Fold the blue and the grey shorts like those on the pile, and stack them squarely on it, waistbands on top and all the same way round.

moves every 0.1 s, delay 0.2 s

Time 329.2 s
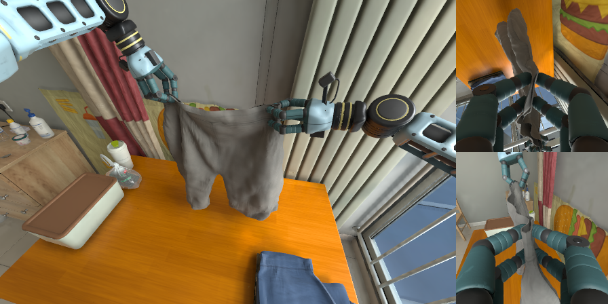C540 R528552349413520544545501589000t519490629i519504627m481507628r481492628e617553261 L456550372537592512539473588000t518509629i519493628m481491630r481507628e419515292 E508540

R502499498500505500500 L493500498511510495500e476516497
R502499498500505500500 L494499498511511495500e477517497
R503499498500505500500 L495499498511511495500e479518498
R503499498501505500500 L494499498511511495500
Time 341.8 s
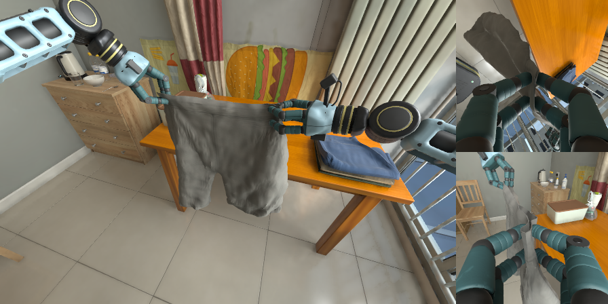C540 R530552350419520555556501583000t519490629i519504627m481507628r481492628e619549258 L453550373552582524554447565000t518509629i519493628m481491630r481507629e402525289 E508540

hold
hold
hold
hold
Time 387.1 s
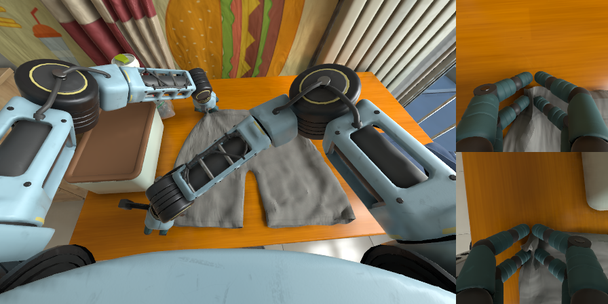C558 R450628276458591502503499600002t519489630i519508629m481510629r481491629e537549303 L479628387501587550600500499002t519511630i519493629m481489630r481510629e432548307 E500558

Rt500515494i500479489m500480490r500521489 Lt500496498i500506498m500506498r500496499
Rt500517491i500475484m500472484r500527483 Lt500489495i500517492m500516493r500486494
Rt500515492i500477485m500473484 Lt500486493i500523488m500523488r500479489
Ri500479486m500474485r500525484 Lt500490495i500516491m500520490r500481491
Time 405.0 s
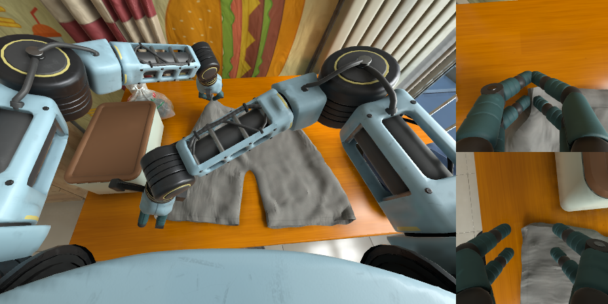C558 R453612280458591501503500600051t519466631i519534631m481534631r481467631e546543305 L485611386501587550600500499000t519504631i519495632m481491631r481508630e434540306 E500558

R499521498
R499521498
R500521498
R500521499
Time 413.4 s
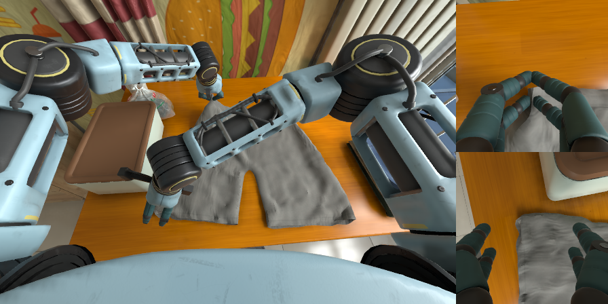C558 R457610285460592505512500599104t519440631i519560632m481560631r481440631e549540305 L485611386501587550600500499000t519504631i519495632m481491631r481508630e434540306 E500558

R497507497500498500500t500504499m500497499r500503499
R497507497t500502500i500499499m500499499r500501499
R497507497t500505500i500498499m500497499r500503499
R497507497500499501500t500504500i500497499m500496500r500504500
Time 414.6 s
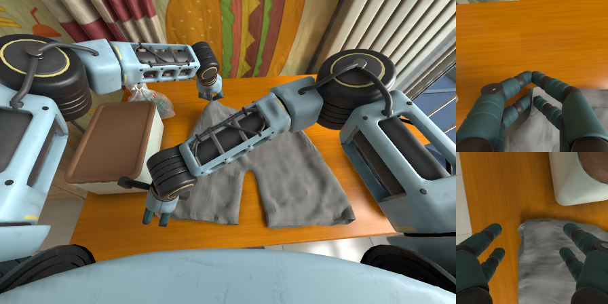C558 R454616283459591503507500600075t519455631i519547631m481546631r481454631e546544305 L485611386501587550600500499000t519504631i519495632m481491631r481508630e434540306 E500558

R498506498500498501500t500505500i500495500m500495500r500505500
R498505498i500495500m500495500r500504500
R498505498t500505500i500495500m500495500r500505500
R499505498500499500500i500495500m500496500r500504500
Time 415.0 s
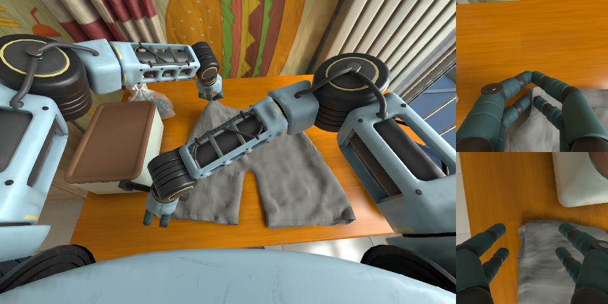C558 R453618282458591502506500600065t519460631i519541631m481540631r481460631e545546305 L485611386501587550600500499000t519504631i519495632m481491631r481508630e434540306 E500558

R499505499t500507499i500490499m500490499r500511499
R500505499500498501500t500504500i500496500m500496500r500504500
R499508499t500506499i500491499m500491499r500509499
R498513498t500501500i500499500m500500501r500500501e495506499
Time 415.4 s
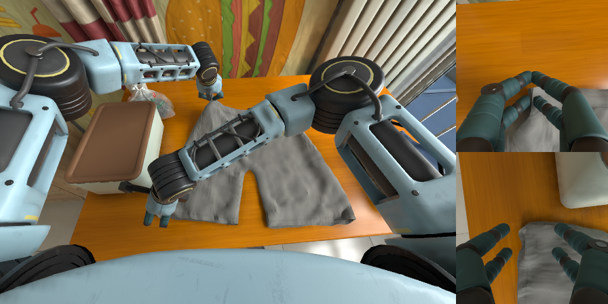C558 R453620282458591502505500600053t519466631i519535631m481535631r481466631e544547305 L485611386501587550600500499000t519504631i519495632m481491631r481508630e434540306 E500558

R497518498e493509499
R497521498m500502500r500498500e491508498
R498519498e494509498
R499512499e496506499
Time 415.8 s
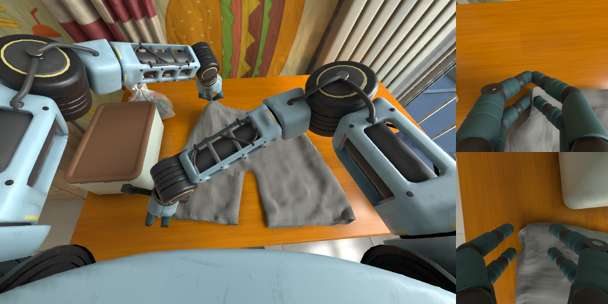C558 R452624282457590501503500600044t519469631i519530631m481530631r481470631e543549304 L485611386501587550600500499000t519504631i519495632m481491631r481508630e434540306 E500558

R500506499e497505499
hold
hold
Rm500500501
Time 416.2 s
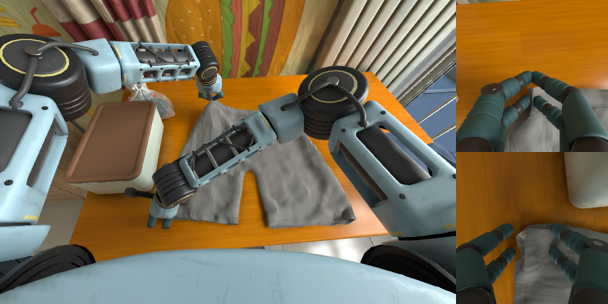C558 R451628282457590501503500600045t519469631i519531631m481531631r481469631e542550304 L485610386501587550600500499000t519504631i519495632m481491631r481508630e434540306 E500558

hold
Rr500500501
R500502499t500502500i500497500m500497500r500503500
R500503500t500507499i500489498m500489498r500511498
Rt500513497i500480495m500479495r500521495
R500503501t500520494i500470489m500469489r500531489
Rt500516496i500478492m500475492r500523492
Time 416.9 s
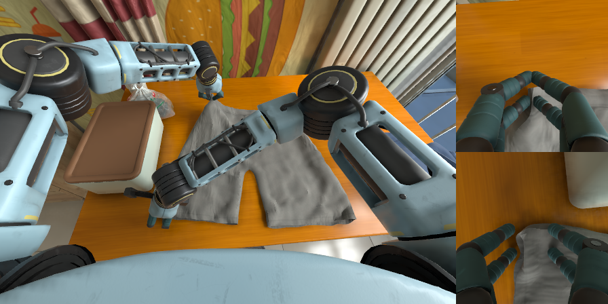C558 R451628282458591502503500600035t519473630i519525630m481528630r481474630e541550304 L485610386501587550600500499000t519504631i519495632m481491631r481508630e434540306 E500558

R500501500t500508499i500490498m500488497r500510498
R501499500t500501501i500500502m500496500r500503500
R501500501t500496502i500508504m500503502r500496502
Rt500492503i500514506m500509504r500489504
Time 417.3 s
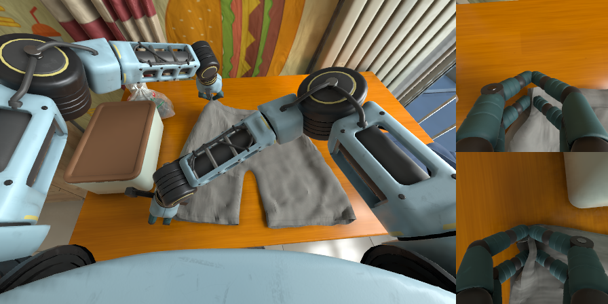C558 R451628282458591501503500600000t519489627i519504624m481509626r481492626e542550304 L485610386501587550600500499000t519504631i519495632m481491631r481508630e434540306 E500558

R500500502t500491504i500516506m500511505r500487505
Rt500496503i500509504r500490505
R500501502t500499501m500510504r500492504
Rt500503499i500495499m500500501r500501501
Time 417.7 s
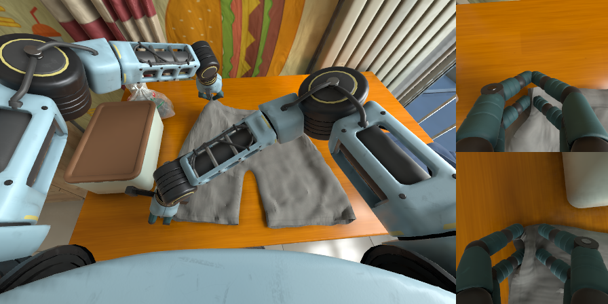C558 R451628283458591501503500600020t519481631i519517630m481513629r481485629e542550304 L485610386501587550600500499000t519504631i519495632m481491631r481508630e434540306 E500558

R500502501t500511496i500483494m500487496r500513495
R500503502t500518492i500473487m500476489r500524488
Rt500520491i500471484m500471484r500529484
R500501501t500515493i500477486m500475485r500525486
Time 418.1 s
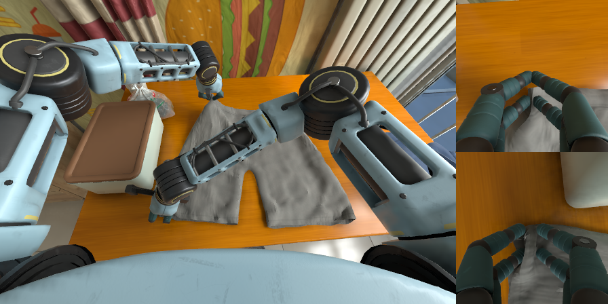C558 R451628284458591501503500600006t519487629i519509628m481510628r481489628e542550304 L485610386501587550600500499000t519504631i519495632m481491631r481508630e434540306 E500558

Ri500478487m500476486r500524487
R500501501t500515493m500475485r500524486
R501501502i500477486r500525486
Rt500516492r500525485
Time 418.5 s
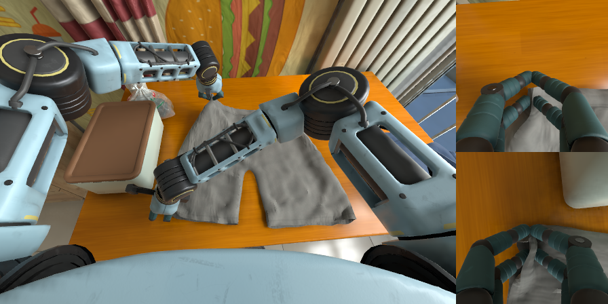C558 R451628284458591501503500600000t519490628i519506627m481508628r481492628e542550304 L485610386501587550600500499000t519504631i519495632m481491631r481508630e434540306 E500558

R501501502
Rm500474484
hold
R500501501
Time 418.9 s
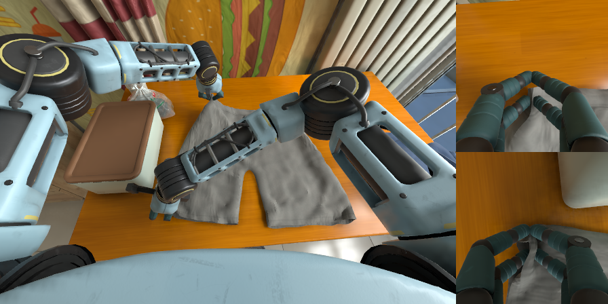C558 R451628285458591501503500600000t519490628i519505627m481508628r481492628e543550304 L485610386501587550600500499000t519504631i519495632m481491631r481508630e434540306 E500558

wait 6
R501494500
R502487500
R502481500
R503478499500501499500t500511495i500484491m500481490r500518491
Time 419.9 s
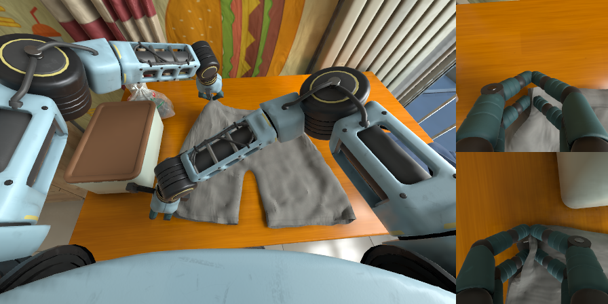C558 R451628285458591501503500600000t519490628i519505627m481508628r481492628e543550305 L485610386501587550600500499000t519504631i519495632m481491631r481508630e434540306 E500558

R504477499500502499500t500505499i500492497m500489496r500510496
R505476499500504498500i500493497m500490496r500509497
R507477499500505498500
R508477499500505498500t500506498i500492496m500489495r500510496e505485500
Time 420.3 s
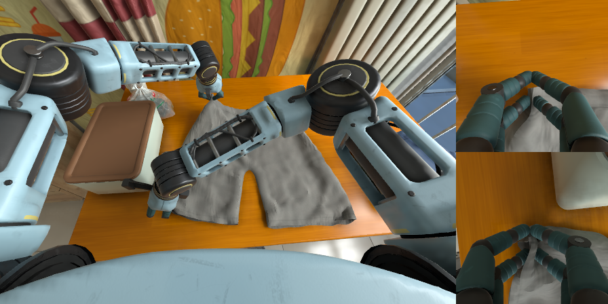C558 R452622285458591502504500600000t519490628i519506627m481508629r481492628e544547305 L485610386501587550600500499000t519504631i519495632m481491631r481508630e434540305 E500558

R508478500500505499500i500491496e507483500
R508478499500504499500e507485500
R509478500500504499500t500506498
R509479499500503498500
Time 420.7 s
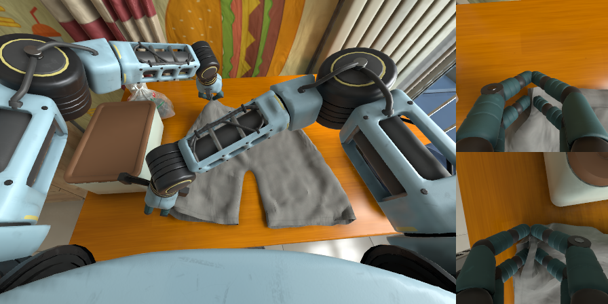C558 R454615285460591504509500600000t519490629i519506628m481508629r481492629e546543305 L485610386501587550600500499000t519504631i519495632m481491631r481508630e434540305 E500558

R507484500m500488495
R504491499500501499500r500510496
Rt500507498i500490496
hold
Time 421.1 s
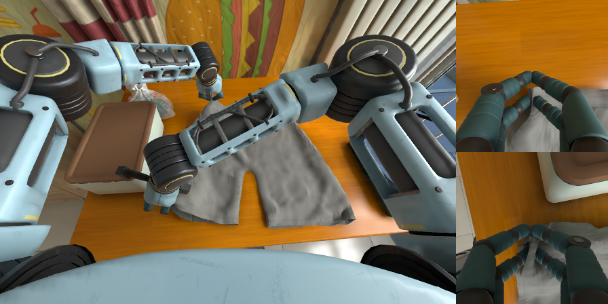C558 R457609285461592505513500599000t519490629i519506628m481508629r481492629e548539305 L485611386501587550600500499000t519504631i519495632m481491631r481508630e434540306 E500558

Rr500511495
Rt500507497i500489495m500487494
Rr500512495
R501498499500501500500
R505490499500503499500
R511480499500506499500
R516472500499508498500t500508497
